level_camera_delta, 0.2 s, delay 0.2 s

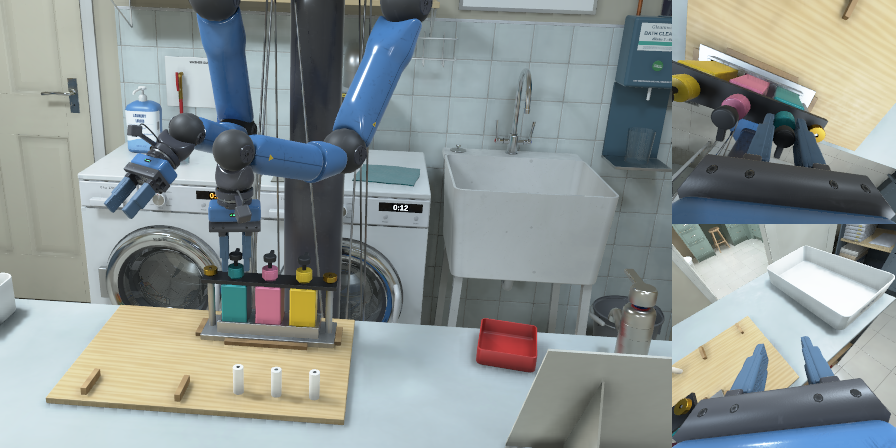R -419 467 1311, -49 57 -66, -80 0 59, 48. L -176 539 1210, 0 100 0, -99 0 -12, 29. Base. Camera 698, 1 35 94, 100 -3 0

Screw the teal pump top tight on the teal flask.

R500500499 L500500499500526500490 B500500500
